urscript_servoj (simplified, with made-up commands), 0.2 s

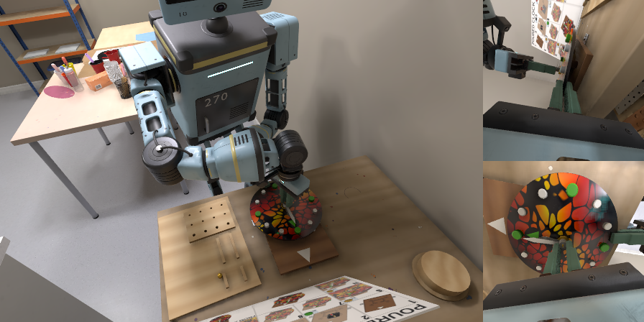R joints 99 16 -82 84 -103 93 -31, 522 -47 68, 0 0 -100, -99 -13 0, 12. L joints 24 4 -64 104 -80 -61 -12, 414 -47 33, 100 -8 0, 0 -1 -100, 6. Torso joints 448. Base. Camera 873 -361 685, -65 33 -69, 51 85 -8
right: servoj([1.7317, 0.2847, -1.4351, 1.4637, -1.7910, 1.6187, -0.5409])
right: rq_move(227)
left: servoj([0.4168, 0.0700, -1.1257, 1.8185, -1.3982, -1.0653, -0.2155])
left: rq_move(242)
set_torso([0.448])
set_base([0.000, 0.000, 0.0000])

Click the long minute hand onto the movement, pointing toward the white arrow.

right: servoj([1.7347, 0.2844, -1.4321, 1.4628, -1.7874, 1.6222, -0.5415])
right: rq_move(255)
left: servoj([0.4144, 0.0690, -1.1236, 1.8200, -1.3887, -1.0660, -0.2194])
left: rq_move(255)
set_base([0.000, 0.000, -0.0001])
